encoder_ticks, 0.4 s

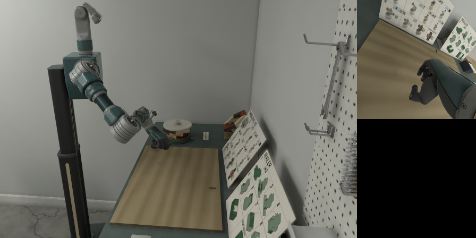R joints 44 41 -87 120 12 -99 115, 416 -109 938, 2 2 -100, 82 -57 1, 17, tips 17 25 107, 17 69 107, 6 43 74, -10 40 66, -22 39 59. Torso joints 872. Base. Camera 335 -1541 1648, 12 93 -35, 99 -12 0
2544,2515,1064,3414,2179,923,3354,17,17,25,107,17,69,107,6,43,74,-10,40,66,-22,39,59,872,0,0,2048

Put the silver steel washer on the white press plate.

2496,2539,1047,3360,2145,973,3396,17,17,25,106,17,70,107,6,43,74,-10,40,66,-21,39,59,872,0,0,2048
